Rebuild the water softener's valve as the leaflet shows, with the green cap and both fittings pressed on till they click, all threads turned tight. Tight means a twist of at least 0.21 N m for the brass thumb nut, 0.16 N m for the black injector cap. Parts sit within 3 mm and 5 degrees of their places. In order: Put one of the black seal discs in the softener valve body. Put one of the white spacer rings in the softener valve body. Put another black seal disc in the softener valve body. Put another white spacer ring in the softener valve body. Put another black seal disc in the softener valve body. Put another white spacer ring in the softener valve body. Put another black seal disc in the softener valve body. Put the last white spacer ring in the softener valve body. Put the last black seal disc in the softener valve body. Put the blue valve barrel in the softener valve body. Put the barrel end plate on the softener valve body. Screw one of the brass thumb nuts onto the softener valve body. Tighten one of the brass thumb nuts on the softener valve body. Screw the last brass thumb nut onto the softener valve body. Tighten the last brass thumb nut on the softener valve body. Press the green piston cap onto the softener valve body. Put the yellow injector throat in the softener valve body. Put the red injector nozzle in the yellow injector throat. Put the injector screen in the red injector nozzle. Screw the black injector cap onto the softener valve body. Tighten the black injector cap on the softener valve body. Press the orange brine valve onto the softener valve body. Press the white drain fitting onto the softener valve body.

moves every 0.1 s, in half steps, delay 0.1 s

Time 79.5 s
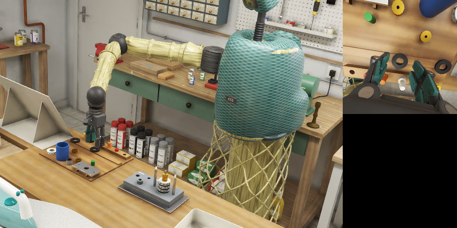C523 R432743722500600500428500569060e443654838

hold
hold
R503518500
R503532500
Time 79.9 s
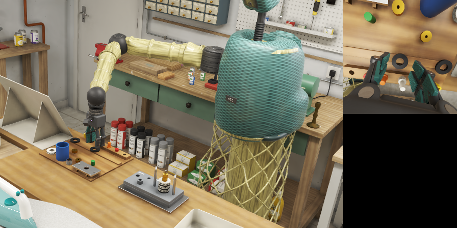C523 R432743723500600500428500569060e443654838

R501534498
R500524500
hold
hold
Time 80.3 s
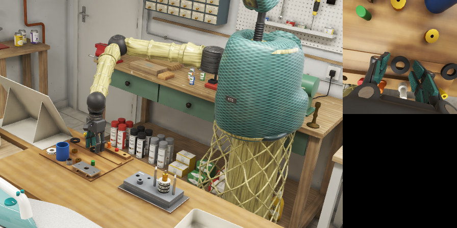C523 R432750722500600500428500569060e443655837

R501498498500500500481
hold
hold
hold
